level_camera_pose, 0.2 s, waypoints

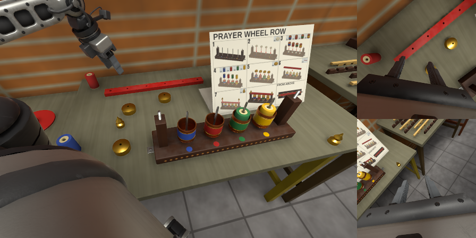R 497 153 3, 35 71 61, 87 0 -50, 43. L -232 275 516, 19 95 24, 79 0 -62, 57. Base. Head 38 47. Camera 1170, 0 73 69, 100 0 0
R624538251535571561587500450043 L442569379519595524579500438057 B500500500 E500500

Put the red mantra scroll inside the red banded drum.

L430571385517596523579500439057
